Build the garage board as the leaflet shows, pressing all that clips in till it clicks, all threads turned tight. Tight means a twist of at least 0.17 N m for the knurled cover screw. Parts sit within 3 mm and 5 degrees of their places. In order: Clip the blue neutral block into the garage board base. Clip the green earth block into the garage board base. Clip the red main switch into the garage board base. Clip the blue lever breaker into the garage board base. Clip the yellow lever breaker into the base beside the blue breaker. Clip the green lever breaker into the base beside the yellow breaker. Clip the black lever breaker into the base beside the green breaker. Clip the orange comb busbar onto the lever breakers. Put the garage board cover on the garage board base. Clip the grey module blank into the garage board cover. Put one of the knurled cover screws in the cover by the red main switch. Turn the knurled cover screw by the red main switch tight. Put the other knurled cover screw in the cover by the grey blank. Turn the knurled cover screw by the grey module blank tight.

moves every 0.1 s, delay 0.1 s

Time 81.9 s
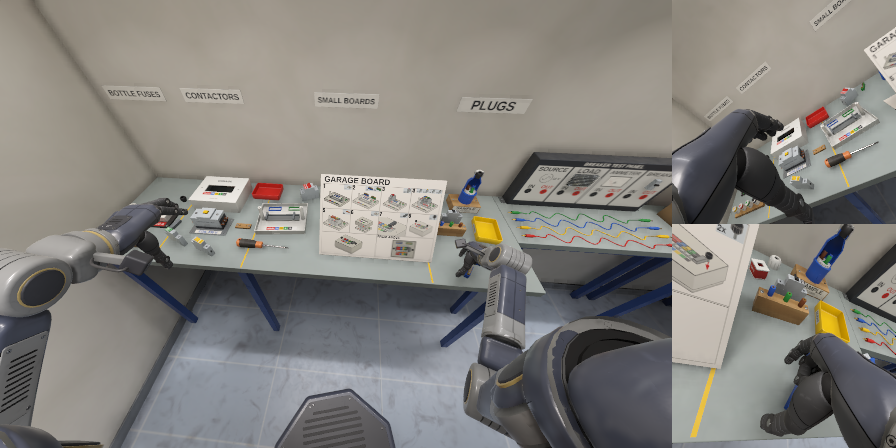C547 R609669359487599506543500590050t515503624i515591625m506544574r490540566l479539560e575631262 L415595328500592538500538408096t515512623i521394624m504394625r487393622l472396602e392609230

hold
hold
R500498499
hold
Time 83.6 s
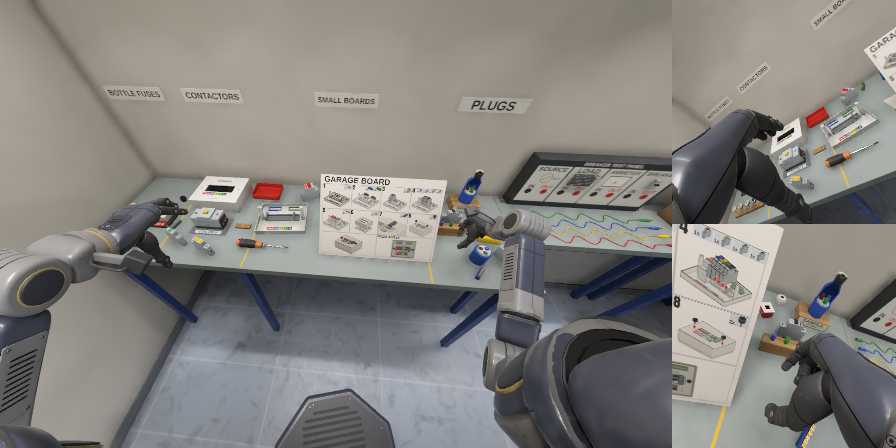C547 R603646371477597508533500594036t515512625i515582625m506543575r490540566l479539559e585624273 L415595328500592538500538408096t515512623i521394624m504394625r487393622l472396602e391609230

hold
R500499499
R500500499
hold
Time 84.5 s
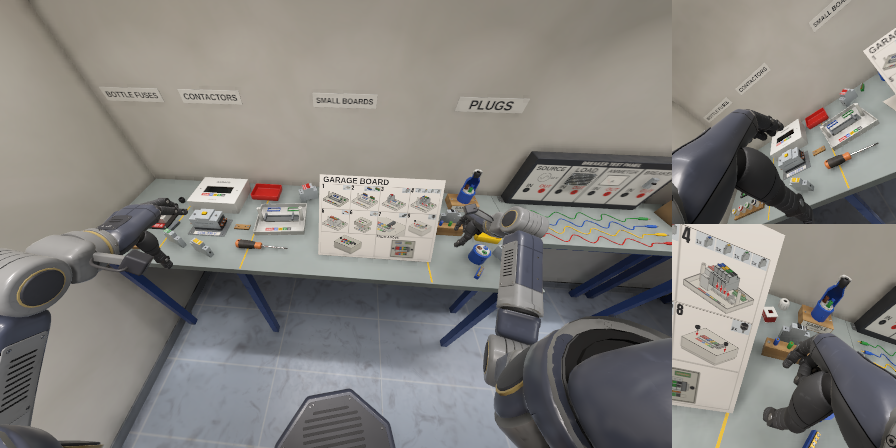C547 R602646372476597508532500595038t515510625i515584625m506544575r490540566l479539559e584624274 L415594328500592539500539408096t515512623i521394624m504394625r487393622l472396602e391609231

B526527447
B530531438
B533534432
B535535428
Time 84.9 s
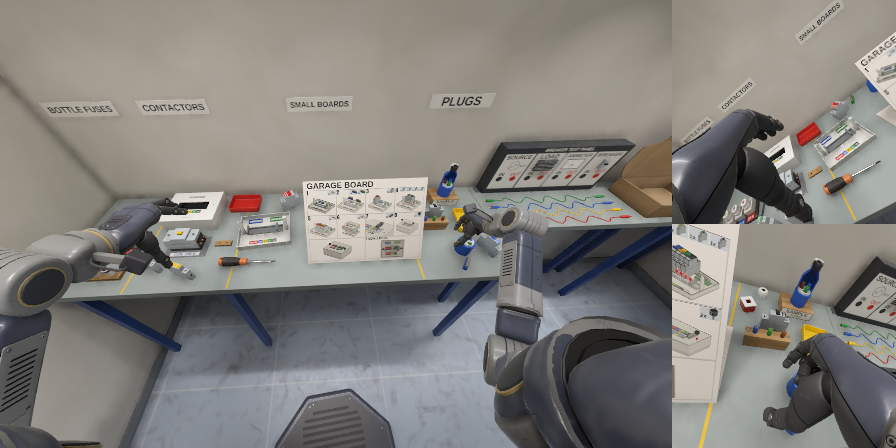C547 R602646372476597508532500595038t515510625i515584625m506544575r490540566l479539559e584624273 L415595328500592538500538408096t515512623i521394624m504394625r487393622l472396602e390609235

B536535427
B535534430
B531532436
B527528444
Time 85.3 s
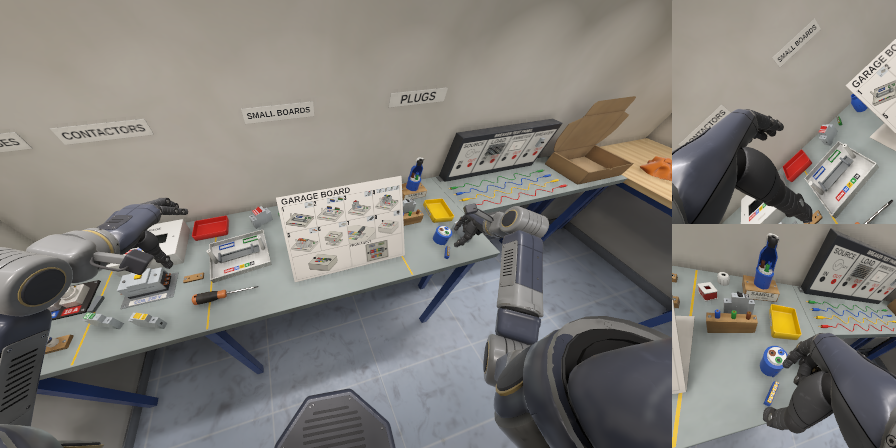C547 R603646372476597508532500595038t515510625i515584625m506544575r490540566l479539559e586624274 L415595328500592538500538408096t515512623i521394624m504394625r487393622l472396602e392609231

B522522454
B516516467
B508510481
hold
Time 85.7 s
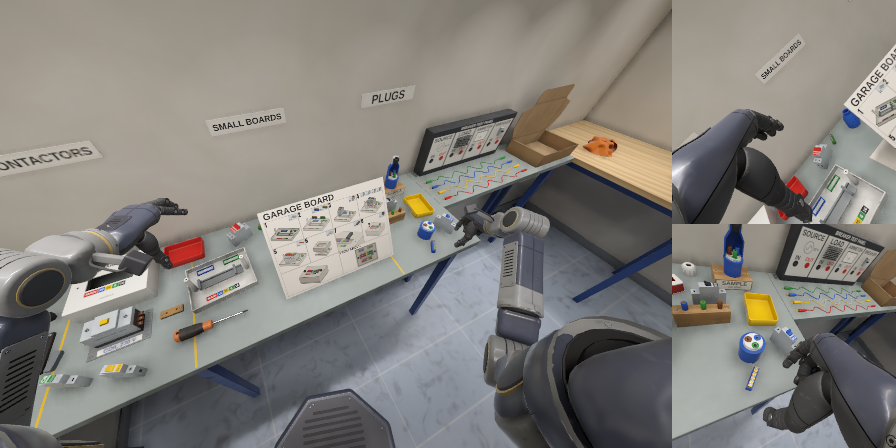C547 R603646371476597508532500595038t515510625i515584625m506544575r490540566l479539559e586624273 L416595328500592538500538408096t515512623i521394624m504394625r487393622l472396602e393609230

hold
hold
hold
hold
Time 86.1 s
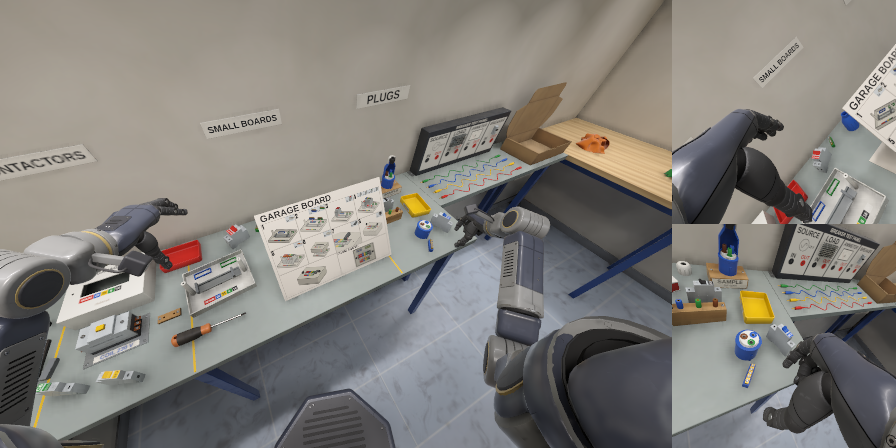C547 R603646372476597508532500595038t515510625i515584625m506544575r490540566l479539559e585624274 L415594328500592539500539408096t515512623i521394624m504394625r487393622l472396602e391609231

hold
hold
hold
hold
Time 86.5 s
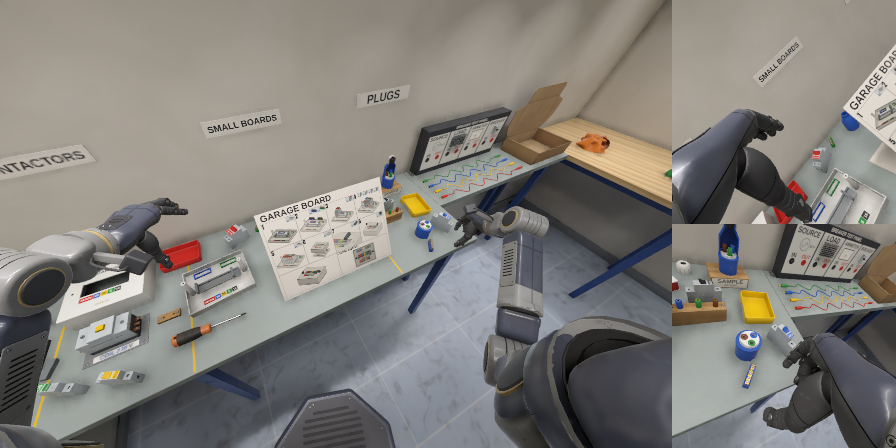C547 R603646372476597508532500595038t515510625i515584625m506544575r490540566l479539559e585624273 L415595328500592538500538408096t515512623i521394624m504394625r487393622l472396602e392609230

hold
R496500506501498502500
R491501515501496503500
R487505522501494504500
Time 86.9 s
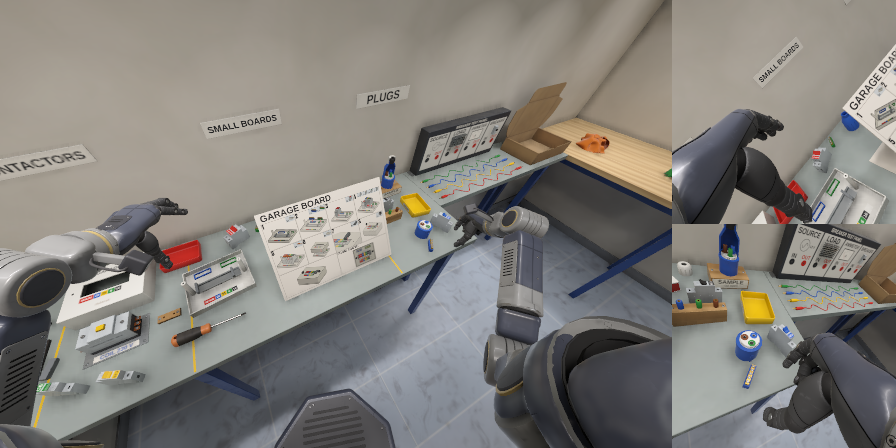C547 R601646374474596508530500595038t515510625i515584625m506544575r490540566l479539559e586623276 L415594328500592538500538408096t515512623i521394624m504394625r487393622l472396602e391609231

R485511525502493506500
R488522522502494505500
R492533515502496503500
R495536506501498502500
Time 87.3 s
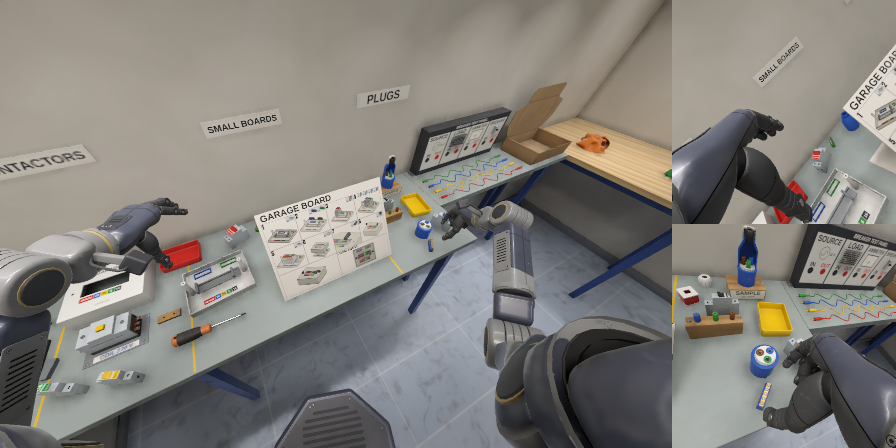C547 R596652383467594507522500598038t515510625i515584625m506544575r490540566l479539559e586620281 L415595328500592538500538408096t515512623i521394624m504394625r487393622l472396602e392609230

R498533501
R500526499
R500518498
R500509498
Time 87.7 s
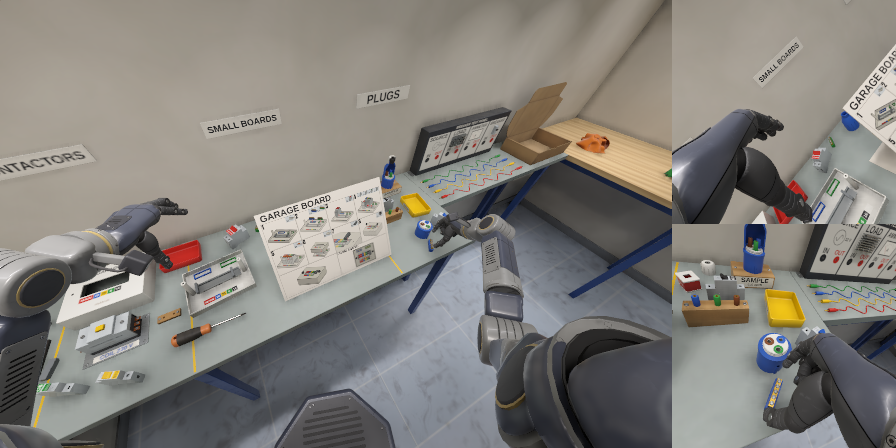C547 R595666385465593507520500598038t515510625i515584625m506544575r490540566l479539559e584621282 L415595328500592538500538408096t515512623i521394624m504394625r487393622l472396602e392609230

hold
hold
hold
R501507501
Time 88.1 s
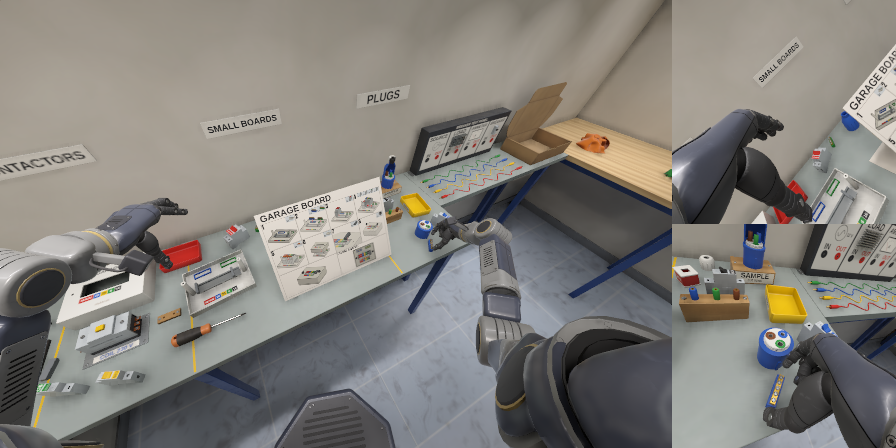C547 R595668385465594507520500598038t515510625i515584625m506544575r490540566l479539559e584621282 L415595328500592538500538408096t515512623i521394624m504394625r487393622l472396602e392609230

R502514502500499500500
R502515502
R501513501
R500507500
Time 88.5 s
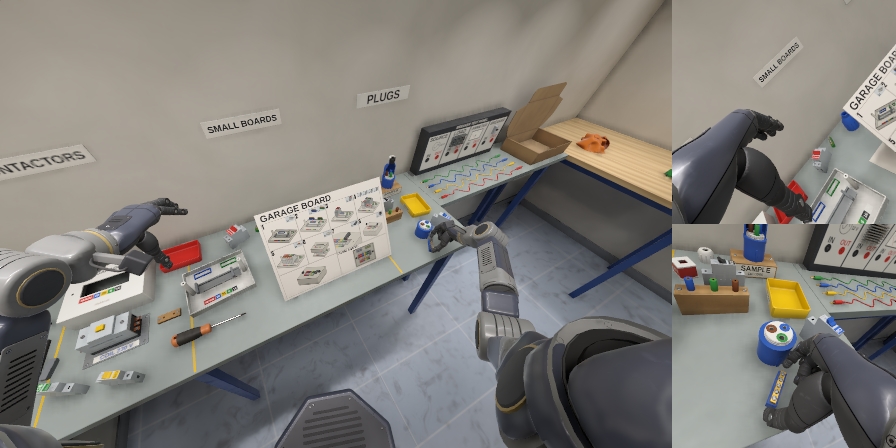C547 R595674386465594506519500598038t515510625i515584625m506544575r490540566l479539559e584620284 L415595328500592538500538408096t515512623i521394624m504394625r487393622l472396602e391609230

R500501499
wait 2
Rt500505500i500496500
Rt500506500i500495500
Ri500495500
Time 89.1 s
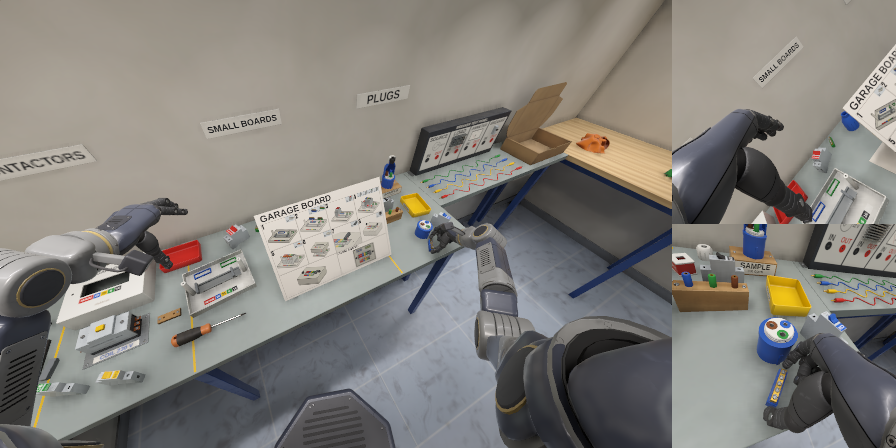C547 R595675386465594507519500598035t515512625i515582625m506544575r490540566l479539559e583620284 L415595328500592538500538408096t515512623i521394624m504394625r487393622l472396602e392609230

Rt500504500i500495500
Rt500503500i500495500
Rt500501500i500498500
Rt500506499i500494499m500500498r500500499l500500499
Rt501511498i501490498m500500497r500500497l500500497
Rt501513498i501488498m500500497
Rt501514498i502487498m500500497r500500497
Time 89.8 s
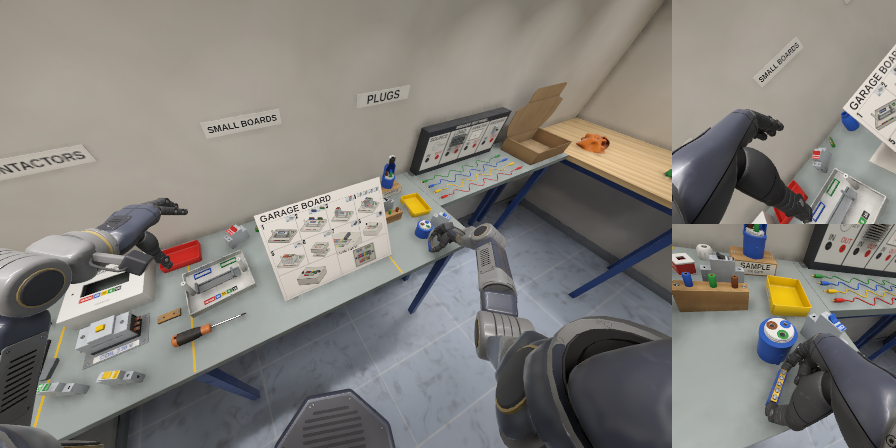C547 R595675386465594507519500598029t515516624i515577625m506544573r490540565l479539558e583620284 L415595328500592538500538408096t515512623i521394624m504394625r487393622l472396602e392609230

Ri501487498m500500497r500500497l501501498
Rm500500497l501501498
Rm500500497r500500497l501501498
R500498499m500500497l500500498
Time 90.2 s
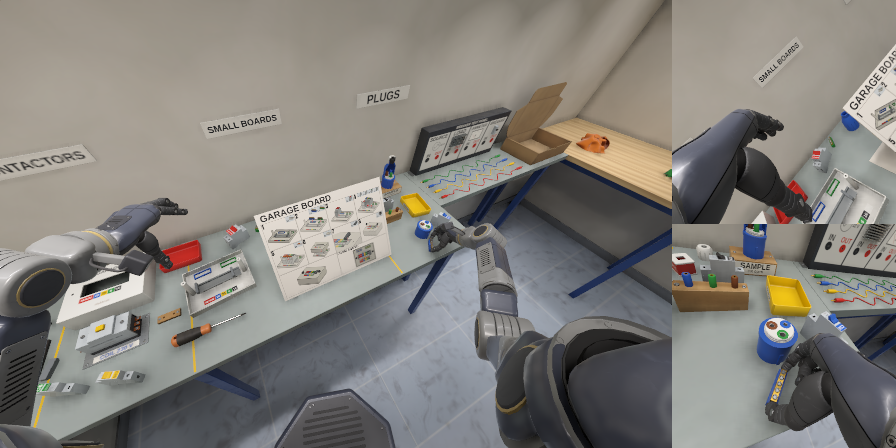C547 R595675386465594507519500598028t515517624i515576625m506544569r490540561l479540555e583620284 L415595328500592538500538408096t515512623i521394624m504394625r487393622l472396602e392609230

R500490499m500500497r500501497l500500498
R500480499
R500469499m500500497r500501498l500501498e507498497
R500460499
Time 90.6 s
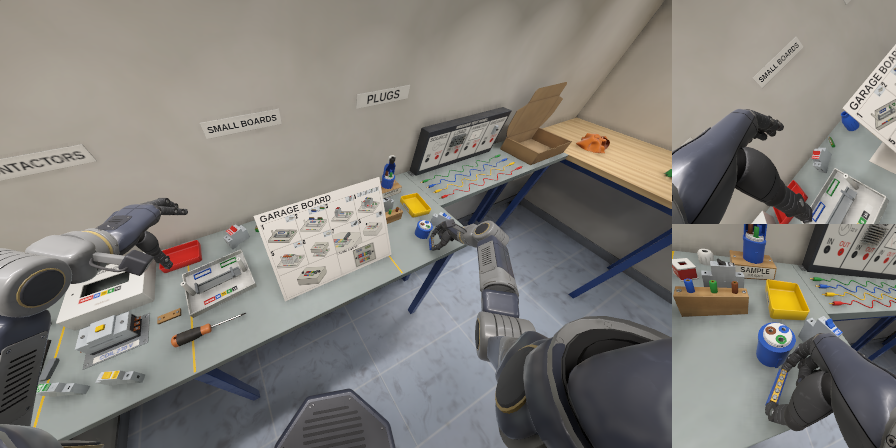C547 R595671386465594507519500598028t515517624i515576625m506544566r490541558l479540553e584620284 L415595328500592538500538408096t515512623i521394624m504394625r487393622l472396602e391609230

R499453499
R498450498500500500500t500514498m500501499r500501499l500501499
R494449498500502500500
R491450498500503500500
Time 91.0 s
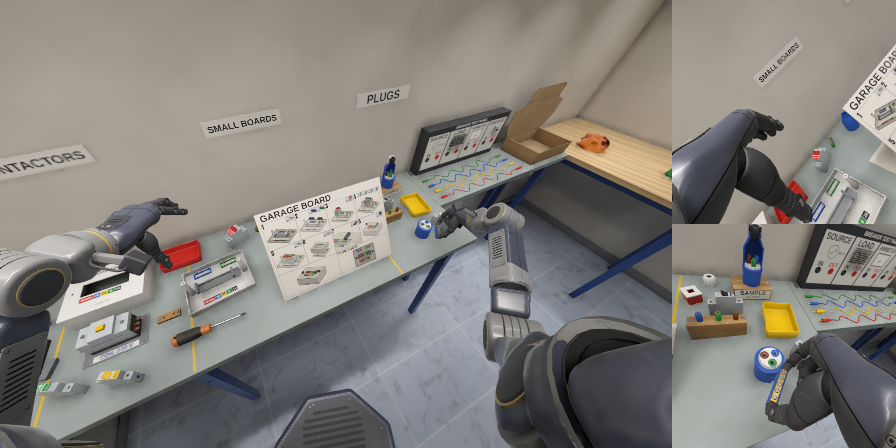C547 R595652386466594507520500598028t515517624i515576625m506544563r490541557l478541551e587618283 L415594328500592538500538408096t515512623i521394624m504394625r487393622l472396602e391609230

R486452498500505500500r499501499
R481453497500506500500
R478453497500507500500e503492509
R477454496500508500500e504490511
